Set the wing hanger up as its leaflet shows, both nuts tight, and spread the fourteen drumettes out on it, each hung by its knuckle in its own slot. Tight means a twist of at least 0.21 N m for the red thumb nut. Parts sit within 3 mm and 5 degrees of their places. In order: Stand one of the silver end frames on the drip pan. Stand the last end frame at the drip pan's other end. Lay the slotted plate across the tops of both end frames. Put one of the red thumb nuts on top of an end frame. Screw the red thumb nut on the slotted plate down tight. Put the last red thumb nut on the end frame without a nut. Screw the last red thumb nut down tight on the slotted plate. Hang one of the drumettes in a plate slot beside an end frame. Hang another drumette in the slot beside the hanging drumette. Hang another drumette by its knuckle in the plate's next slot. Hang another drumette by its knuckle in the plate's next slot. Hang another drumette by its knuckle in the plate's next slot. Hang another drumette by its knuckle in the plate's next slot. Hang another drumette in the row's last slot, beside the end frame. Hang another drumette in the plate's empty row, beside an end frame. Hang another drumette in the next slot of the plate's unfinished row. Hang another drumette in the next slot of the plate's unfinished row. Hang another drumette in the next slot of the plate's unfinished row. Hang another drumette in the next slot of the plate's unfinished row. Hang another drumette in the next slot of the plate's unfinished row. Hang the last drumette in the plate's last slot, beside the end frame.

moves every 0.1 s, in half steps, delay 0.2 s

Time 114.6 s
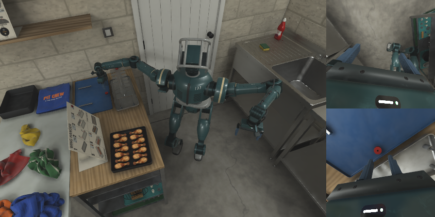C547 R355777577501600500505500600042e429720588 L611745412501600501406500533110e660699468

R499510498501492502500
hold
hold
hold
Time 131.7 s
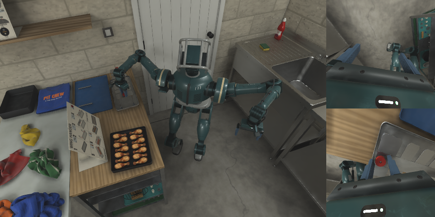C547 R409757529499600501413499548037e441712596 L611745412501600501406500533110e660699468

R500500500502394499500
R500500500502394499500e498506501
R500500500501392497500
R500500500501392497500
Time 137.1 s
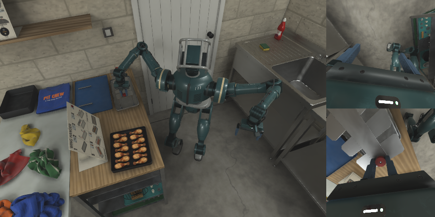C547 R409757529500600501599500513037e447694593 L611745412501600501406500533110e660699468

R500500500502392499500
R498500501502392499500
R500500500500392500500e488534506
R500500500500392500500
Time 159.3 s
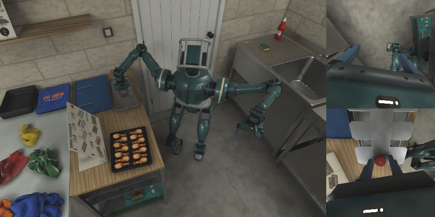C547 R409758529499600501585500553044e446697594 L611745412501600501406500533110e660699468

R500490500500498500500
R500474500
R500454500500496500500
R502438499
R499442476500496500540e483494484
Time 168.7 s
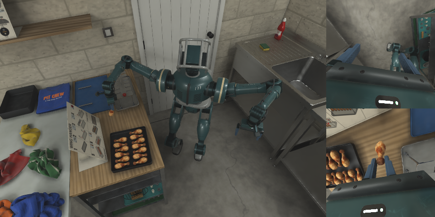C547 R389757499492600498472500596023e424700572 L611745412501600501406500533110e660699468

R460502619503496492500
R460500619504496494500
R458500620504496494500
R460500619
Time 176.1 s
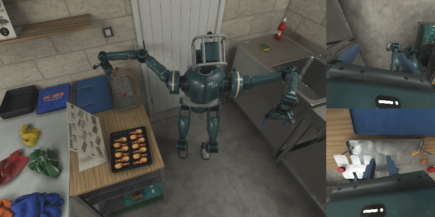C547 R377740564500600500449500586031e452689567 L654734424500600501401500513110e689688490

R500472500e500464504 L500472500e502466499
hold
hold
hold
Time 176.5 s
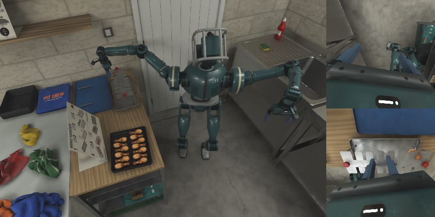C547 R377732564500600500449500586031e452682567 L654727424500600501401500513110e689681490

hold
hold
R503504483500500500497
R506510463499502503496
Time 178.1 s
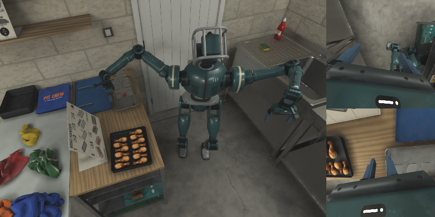C547 R387751504492600497457500590029e445679556 L654727424500600501401500513110e689681490

R519536380497508504500e456536440
R519536380497506504500e457542434
R519536380498508505500e457556430
R519536380498508505500
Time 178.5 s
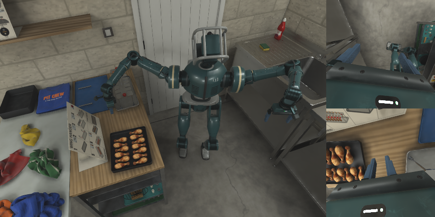C547 R392758477489599496462500592025e435686543 L654727424500600501401500513110e689681490

R519536380497508504500
R520536382497508504500
R520536382498508505500
R519536380498508505500
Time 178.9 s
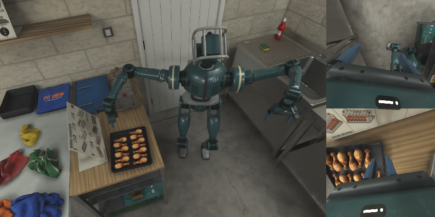C547 R396766452486599496468500595025e428706525 L654727424500600501401500513110e689681490

R521536379498508505500e522598381
R522536381498508505500
R521532388498508505500
R519530398498506505500
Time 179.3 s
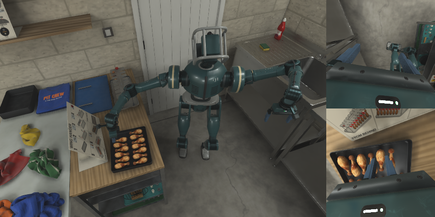C547 R401774426483598496474500597025e431728500 L653727424500600501401500513110e689681490

R514524414498506505500
R511518429
R507514447499502503500
R503510462499502503500
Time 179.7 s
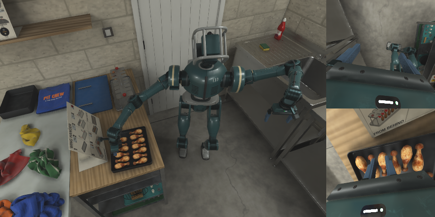C547 R405780407481598496478499598025e441732480 L654727424500600501401500513110e689681490

R501504479
hold
hold
hold
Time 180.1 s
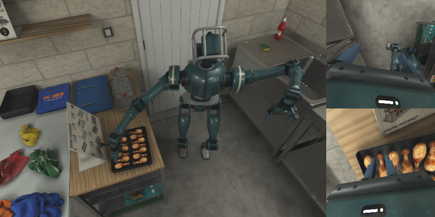C547 R405781402480598496479499598025e444731473 L654727424500600501401500513110e689681490

hold
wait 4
R498502501
hold
hold
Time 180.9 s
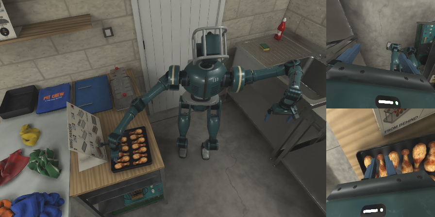C547 R405781402480598496479500598025e444731474 L654727424500600501401500513110e689681490

hold
R501518497
R501536497
R501544497
R502540499
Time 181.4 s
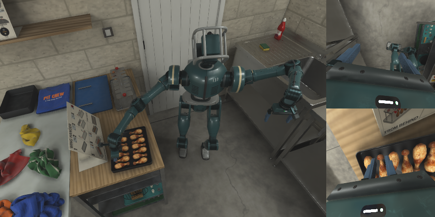C547 R405784402480598496479500598025e445732473 L654727424500600501401500513110e689681490

R502530499
R500520500
R500510500
R500504500
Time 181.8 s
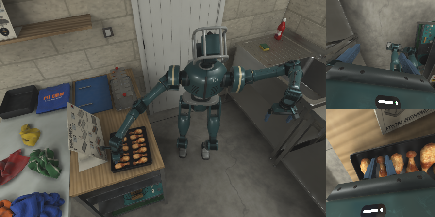C547 R405791402480598496479499598025e446734472 L654727424500600501401500513110e689681490

hold
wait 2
R500500500500500500497
R500500500500500500496
hold
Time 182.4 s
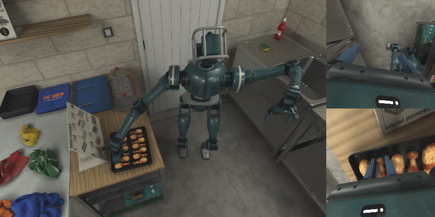C547 R405792402480598496479500598024e446734472 L654727424500600501401500513110e689681490

hold
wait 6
R503484501
R505464502
R510444502
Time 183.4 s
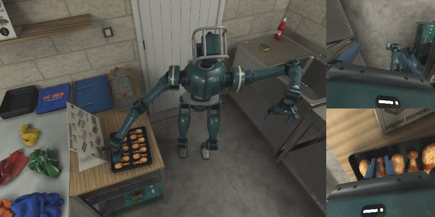C547 R405791402480598496479499598023e446734473 L654727424500600501401500513110e689681490

R516430505500500500496
R526418511500500500509
R530408523500500500500
R512408550499498503497
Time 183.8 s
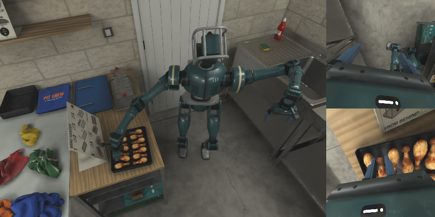C547 R409777403479598496479500598022e442731477 L654727424500600501401500513110e689681490

R488416578498496505496
R472440602498496505509
R466464614500498504500
R465484619500498504500
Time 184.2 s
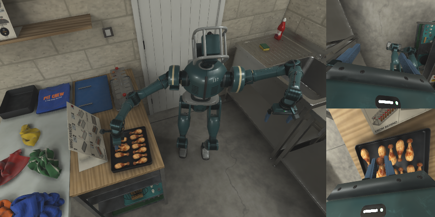C547 R408760418476597494477500597022e433726493 L654727424500600501401500513110e689681490

R463494620498496505500
R464496622498496505500
R466496621498496505500
R466498621498496505500e532366610
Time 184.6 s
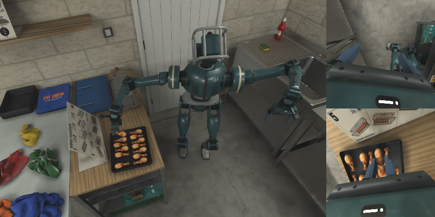C547 R400758444471596492475500597023e427710522 L653727424500600501401500513110e689681490

R466498621498496505500e544392594
R465498624498498505500e548422585
R465498624500498504500e552438579
R466500621500496504500e553454572
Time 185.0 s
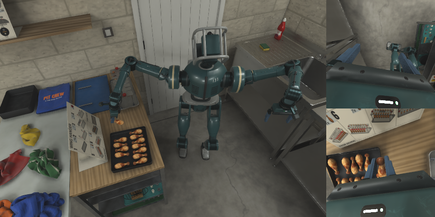C547 R393757470467594490472501596023e436686544 L654727424500600501401500513110e689681490

R466500621499496507500e553468567
R464498622499496507500
R466498621498498505500
R466500621500498504500
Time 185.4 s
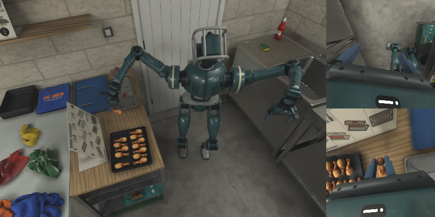C547 R385757496463592488469500595023e447678559 L654727424500600501401500513110e689681490

R466500621
R466498621e535524552
R466498621500500500500
R466500621500500500509
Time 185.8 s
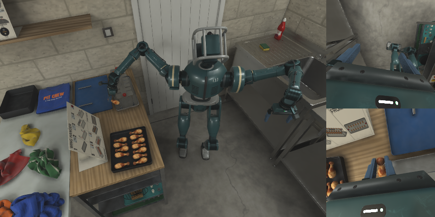C547 R377757525461591487469500595023e456680570 L654727424500600501401500513110e689681490

R466500621
R466500621
R467500620e506546521
R467500620e501546515
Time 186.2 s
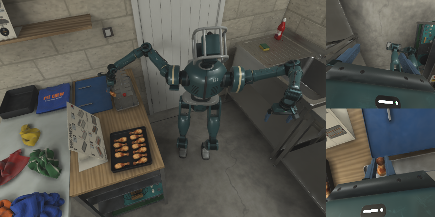C547 R370757548461591487469500595023e461688578 L654727424500600501401500513110e689681490

R466500618500500500500e489546505
R469500610
R474500599
R485498584
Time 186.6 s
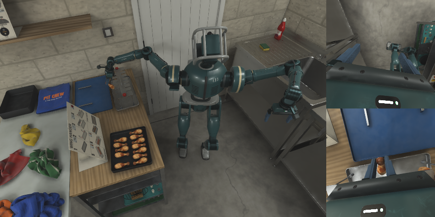C547 R363757573462591487468501595023e459698579 L654727424500600501401500513110e689681490

R496498572
R503500555
R504500538
R501500520
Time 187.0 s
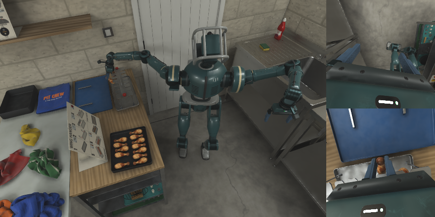C547 R362756589461591487469500595023e456702577 L654727424500600501401500513110e689681490

R501500506
hold
hold
R500498500
hold
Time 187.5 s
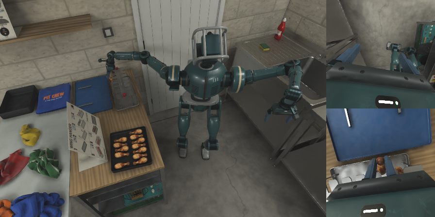C547 R362756592461591488469500595023e455703577 L654727424500600501401500513110e689681490

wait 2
R512500501
R526502502
R539500509500502500500
R544500511
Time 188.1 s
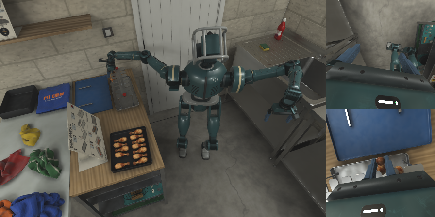C547 R364757592461591488469500595023e458702580 L653727424500600501401500513110e689681490

R543500509499498498500e535448511
R538502508499498498500e515408486
R534500509e501412475
R529502508499500498509e497440477
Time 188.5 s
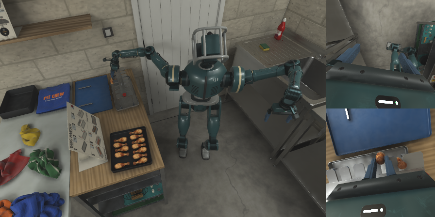C547 R373757594460591488469499595024e466691582 L653727425501600501401500513110e689681490

R517504503e497468486
R506506499499500498500e497492495
hold
R499506498499500498515
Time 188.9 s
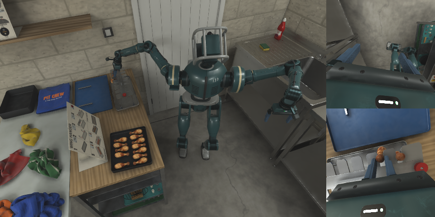C547 R377757596461591488470499595023e466683579 L654727424500600501401500513110e689681490

R499506498499500498508
hold
hold
hold
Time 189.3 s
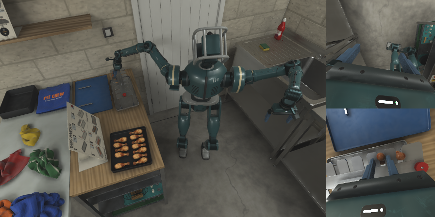C547 R377757596461591488470500595031e465683579 L654727424500600501401500513110e689681490

hold
R499506498500500500497
hold
R499506498499498498497
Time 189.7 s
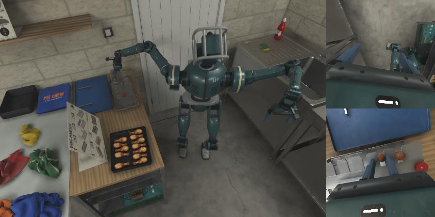C547 R377757596461591488470499595028e466683579 L654727424500600501401500513110e689681490

hold
R499506498499500498497
hold
hold
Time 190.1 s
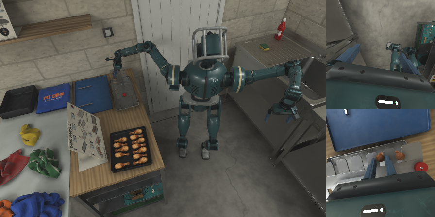C547 R377757596461591488470499595024e465683579 L654727424500600501401500513110e689681490

R500506496
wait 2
R501506497
R507506501e501496497
R513506507e500490496
R513506507e500492496
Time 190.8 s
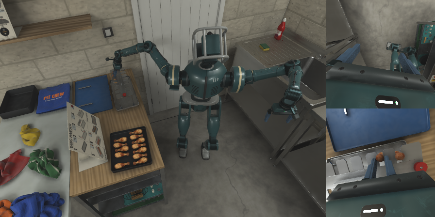C547 R377757596461591488470499595023e466683579 L654727424500600501401500513110e689681490

R506506504499500498508e499498498
Re497502499
R500506504
hold
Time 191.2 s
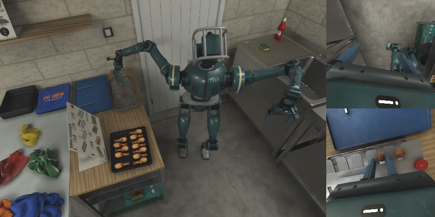C547 R379757596461591488469500595031e466681578 L654727424500600501401500513110e689681490

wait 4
R494488501
R485470497
R471456479
R463456458501500497500
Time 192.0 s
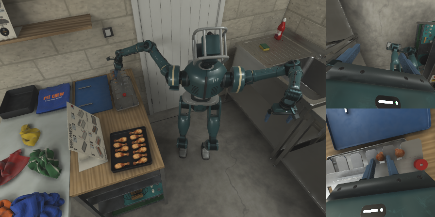C547 R378755597461591488470500595031e465680577 L653727424500600501401500513110e689681490

R448462434502502495500
R436470416504504494500
R434476401503504492500
R438476392503504492500
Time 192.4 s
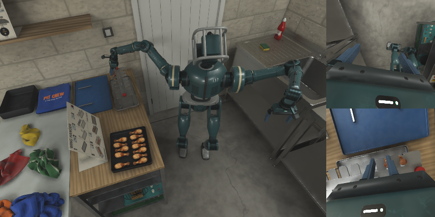C547 R369746586464593489471500596031e456677568 L654727424500600501401500513110e689681490

R444480387503504492500
R449484382503504492500
R458492378502504490500
R467498375502504490500
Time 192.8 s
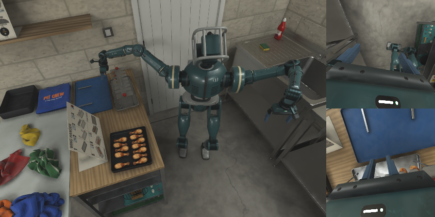C547 R356742563470595492474500596031e444676552 L654727424500600501401500513110e689681490

R480504373503504492500
R489510373503504492500
R501516371500504491500
R510522371500504491500
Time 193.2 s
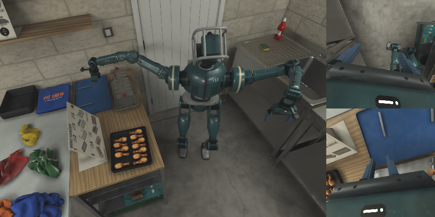C547 R350742536476597495477499597031e437678535 L654727424501600501401500513110e689681490

R521528375502504490500
R532534378502504490500
R540538381500502491500
R546540384501502493500
